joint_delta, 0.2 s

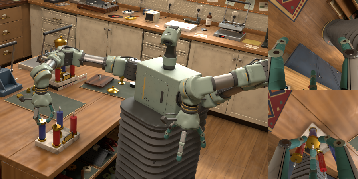R joints 99 53 -98 94 -119 107 -23, 516 -332 142, 0 0 -100, -87 -49 0, 36, tips 0 -27 146, 22 12 146, -22 13 146. L joints -2 130 12 122 -78 90 -84, 327 364 302, 0 0 -100, 0 -100 0, 142, tips 0 82 147, 71 -41 147, -71 -41 147. Torso joints 305. Base. Camera 1268 1001 1019, -65 -64 -41, -73 68 9

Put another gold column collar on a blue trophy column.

R496500501500499496502506t500497500i503502500m498502500 B500500500
